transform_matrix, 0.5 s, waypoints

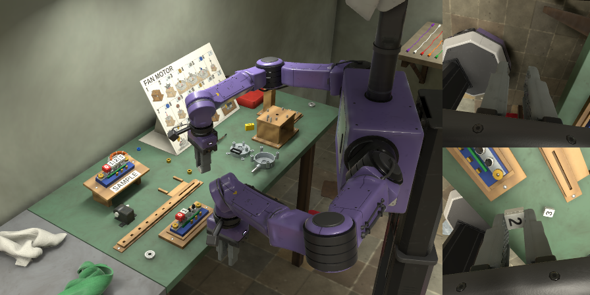R 521 -48 981, -1 -1 -100, 65 -76 0, 22. L 398 281 941, 0 0 -100, 90 -44 0, 22. Base. Camera 256 1236 1916, 13 -82 -55, -99 -15 -1
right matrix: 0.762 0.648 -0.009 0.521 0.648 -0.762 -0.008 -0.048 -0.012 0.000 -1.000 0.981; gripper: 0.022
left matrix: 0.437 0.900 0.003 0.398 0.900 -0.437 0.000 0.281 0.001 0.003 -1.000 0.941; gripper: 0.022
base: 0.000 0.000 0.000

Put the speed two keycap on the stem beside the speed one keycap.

right matrix: 0.435 0.901 0.000 0.550 0.901 -0.435 0.000 0.033 0.000 0.000 -1.000 0.925; gripper: 0.000
left matrix: 0.437 0.899 0.003 0.398 0.899 -0.437 -0.002 0.281 0.000 0.004 -1.000 0.941
